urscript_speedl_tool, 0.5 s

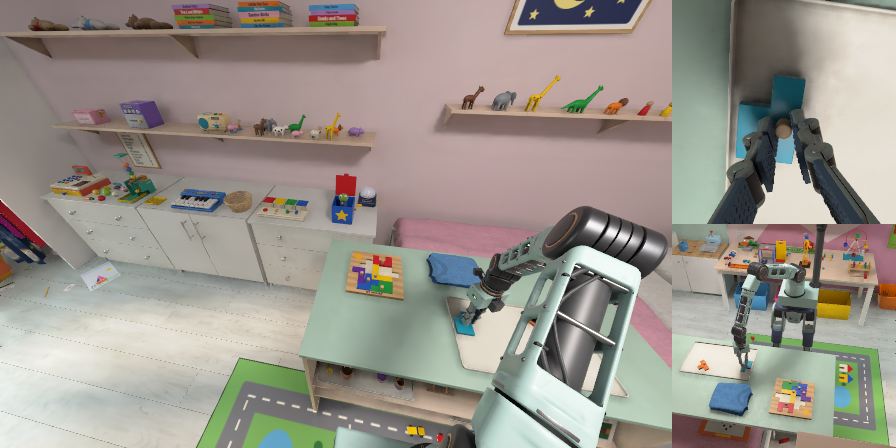R 488 772 434, 0 100 0, 98 0 22, 16. Base. Camera 812, 0 61 79, 100 0 0

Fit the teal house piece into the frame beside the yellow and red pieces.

speedl(in_tool([0.000, 0.000, -0.020, 0.00, 0.00, 0.00]), a=5)
rq_move(234)
set_base([0.000, 0.000, 0.000])
